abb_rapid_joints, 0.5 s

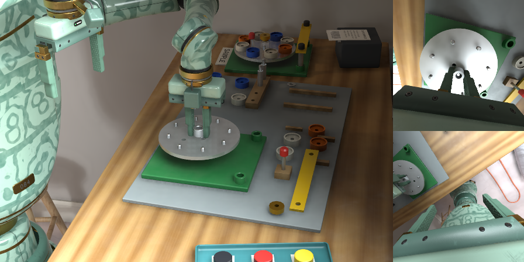R joints 137 12 -87 102 -90 113 -125, 349 12 295, 0 0 -100, 0 -100 0, 110. L joints 103 61 -93 121 126 -108 23, 430 268 81, 0 0 -100, 95 32 0, 23. Torso joints 268. Base. Camera 1135 -722 794, -50 70 -51, 82 57 -4
T_ROB_R: MoveAbsJ [137.0,11.6,-86.7,101.6,-89.9,113.2,-125.1], vmax, fine, tool0;
T_ROB_R: g_MoveTo 110.0;
T_ROB_L: MoveAbsJ [103.4,61.4,-92.7,121.5,125.6,-108.3,23.1], vmax, fine, tool0;
T_ROB_L: g_MoveTo 23.1;
Set_torso [267.6];
Set_base [0.0,0.0,0.0];

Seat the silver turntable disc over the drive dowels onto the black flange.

T_ROB_R: MoveAbsJ [136.9,11.6,-86.7,101.7,-89.9,113.1,-125.1], vmax, fine, tool0;
T_ROB_L: MoveAbsJ [103.4,61.5,-92.7,121.6,125.7,-108.4,23.2], vmax, fine, tool0;
T_ROB_L: g_MoveTo 34.0;
Set_base [-0.2,0.0,0.0];
